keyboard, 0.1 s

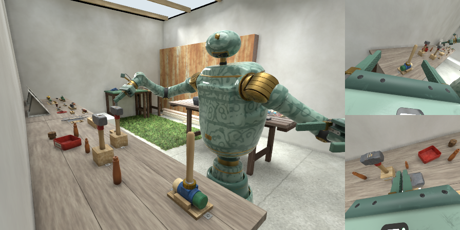R -337 163 1053, -62 58 -53, -64 1 77, 5. L 359 153 415, -100 7 5, 4 -6 100, 110. Base. Camera 452, 0 23 97, 100 0 0

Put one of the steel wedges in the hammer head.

R> f2 x4
